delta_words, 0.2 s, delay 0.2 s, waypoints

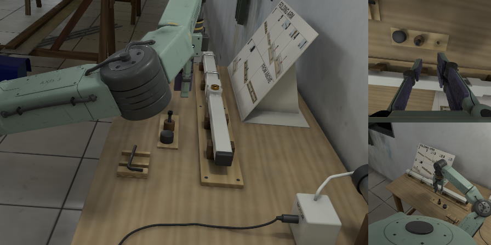R 36 400 939, 1 100 0, -12 0 99, 30. Base. Camera 513, 4 47 88, 100 -9 0

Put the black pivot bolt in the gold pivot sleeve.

R left 27 down 15 near 31 ccw 32 B499500500
